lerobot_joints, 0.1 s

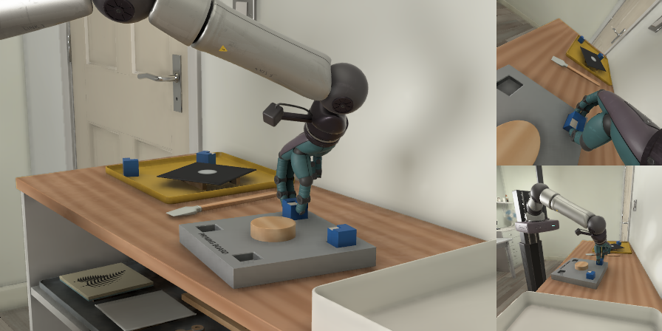R joints 21 81 41 46 -6 75 -112, 643 39 56, -2 2 -100, -32 95 2, 26, tips 16 27 124, 24 68 125, 7 68 125, -10 43 56, -22 42 51. Torso joints 793. Base. Camera 455 -1273 419, 8 97 -22, 100 -8 0
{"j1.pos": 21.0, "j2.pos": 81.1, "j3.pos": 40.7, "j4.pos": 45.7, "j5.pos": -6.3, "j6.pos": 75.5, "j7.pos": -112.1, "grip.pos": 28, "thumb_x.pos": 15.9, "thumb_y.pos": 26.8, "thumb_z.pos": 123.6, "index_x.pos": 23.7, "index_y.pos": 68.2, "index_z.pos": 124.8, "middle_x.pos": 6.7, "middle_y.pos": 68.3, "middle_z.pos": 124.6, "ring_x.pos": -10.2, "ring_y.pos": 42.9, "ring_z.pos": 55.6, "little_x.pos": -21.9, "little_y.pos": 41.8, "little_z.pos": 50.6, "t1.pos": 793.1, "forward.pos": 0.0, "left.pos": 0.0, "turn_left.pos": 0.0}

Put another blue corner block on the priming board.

{"j1.pos": 20.8, "j2.pos": 81.8, "j3.pos": 40.6, "j4.pos": 45.2, "j5.pos": -6.4, "j6.pos": 75.3, "j7.pos": -112.3, "grip.pos": 13, "thumb_x.pos": 16.4, "thumb_y.pos": 29.2, "thumb_z.pos": 123.1, "index_x.pos": 23.7, "index_y.pos": 67.2, "index_z.pos": 124.8, "middle_x.pos": 6.6, "middle_y.pos": 67.3, "middle_z.pos": 124.6, "ring_x.pos": -10.6, "ring_y.pos": 42.3, "ring_z.pos": 55.9, "little_x.pos": -21.5, "little_y.pos": 41.8, "little_z.pos": 50.6, "t1.pos": 793.1, "forward.pos": 0.0, "left.pos": 0.0, "turn_left.pos": 0.0}
